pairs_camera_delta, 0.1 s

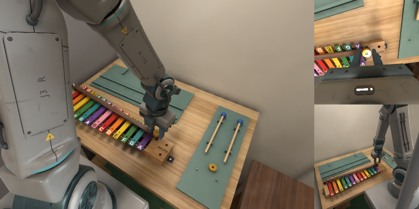R -1 98 632, -1 69 73, 79 46 -42, 33. Camera 1436, 1 -68 -73

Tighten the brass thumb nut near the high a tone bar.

position x=+0 y=+0 z=+0 rotation rx=+0.3 ry=-18.8 rz=-20.0
